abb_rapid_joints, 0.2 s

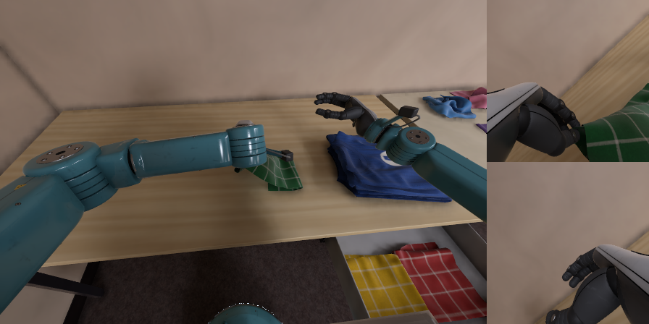R joints 31 62 -29 101 142 -10 12, 588 -266 1051, 34 94 0, 94 -34 0, 50, tips 15 14 124, 21 79 126, 4 79 126. L joints 82 6 -85 97 21 -93 86, 545 -53 947, 27 0 -96, -96 1 -27, 0, tips 16 -42 122, 24 -54 125, 5 -53 124. Torso joints 277. Base. Head -6 49. Camera 158 -8 1329, 66 -7 -75, -10 -99 0
T_ROB_R: MoveAbsJ [31.1,61.6,-28.6,101.3,141.6,-9.9,12.3], vmax, fine, tool0;
T_ROB_R: g_MoveTo 49.6;
T_ROB_R: Set_thumb [15.0,14.4,124.3];
T_ROB_R: Set_index [21.3,79.0,125.6];
T_ROB_R: Set_middle [4.0,79.0,125.7];
T_ROB_L: MoveAbsJ [81.7,5.5,-85.1,97.0,20.5,-92.7,85.7], vmax, fine, tool0;
T_ROB_L: g_MoveTo 0.0;
T_ROB_L: Set_thumb [15.9,-41.9,122.2];
T_ROB_L: Set_index [23.6,-53.7,124.6];
T_ROB_L: Set_middle [4.8,-52.7,123.7];
Set_torso [277.1];
Set_base [0.0,0.0,0.0];
Set_head [-5.7,48.7];

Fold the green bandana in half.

T_ROB_R: MoveAbsJ [31.1,61.7,-28.6,101.4,141.6,-9.8,12.4], vmax, fine, tool0;
T_ROB_R: g_MoveTo 50.0;
T_ROB_R: Set_thumb [14.6,14.3,124.3];
T_ROB_R: Set_index [21.2,78.6,125.6];
T_ROB_R: Set_middle [4.1,78.4,125.6];
T_ROB_L: MoveAbsJ [84.8,8.1,-84.0,101.9,20.0,-95.3,85.4], vmax, fine, tool0;
T_ROB_L: Set_thumb [17.8,-62.8,112.4];
T_ROB_L: Set_index [20.0,-39.1,118.1];
T_ROB_L: Set_middle [5.0,-47.2,120.8];
Set_base [-0.2,-0.1,0.0];
